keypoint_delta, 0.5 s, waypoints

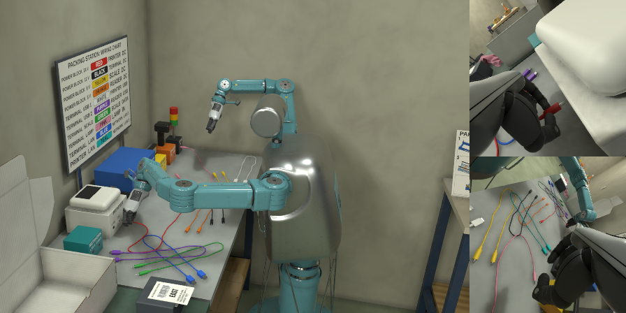R -80 775 2076, -25 97 5, -19 0 -98, 12, tips 17 28 106, 17 66 108, 6 44 74. L -354 950 1533, -15 99 3, 19 0 98, 1, tips 17 -34 106, 19 -56 108, 6 -45 63. Base. Camera 974, 2 40 92, 100 -4 0

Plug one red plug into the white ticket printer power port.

R501500500500501504498501495t501500500i500500500m500500500 L492502502499500496501500504t501494497i501507497m500500500 B500500500
